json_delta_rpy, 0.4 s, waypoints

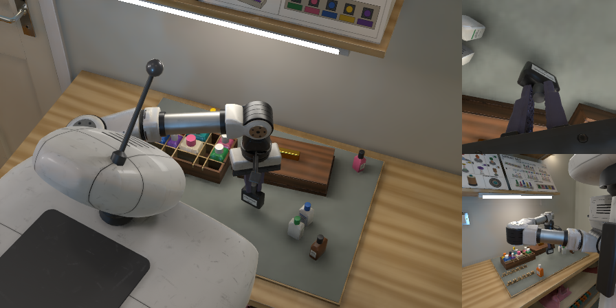R 635 17 104, 0 0 -100, -66 75 0, 14. Base. Camera -230 -414 1303, 58 33 -75, 51 -86 1

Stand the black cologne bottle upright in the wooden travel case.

{"arm": {"position": {"x": 20.6, "y": 143.6, "z": 52.8}, "rotation": {"roll": 0.0, "pitch": 0.0, "yaw": 8.1}, "grip": 0.00}}
